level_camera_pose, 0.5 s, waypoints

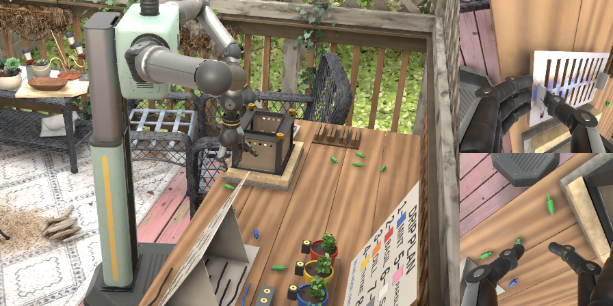R 18 980 1750, 0 100 0, 70 0 71, 34, tips 0 -26 145, 23 103 129, 0 25 147, -23 101 130. L 126 1066 2285, 42 89 -16, 84 -45 -30, 10, tips 0 14 144, 23 -14 145, 0 -14 146, -23 -14 146. Base. Camera 1113, 1 47 88, 100 -2 0
R505745688500600500570500571034t500500500i500500500m500500500r500500500 L532766821542589484584455470010t500500500i500500500m500500500r500500500 B500500500

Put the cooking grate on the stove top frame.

Ri500501500m500501500r500502499 L532763821543589484584454470000t500475486i500512496m500514495r500513495
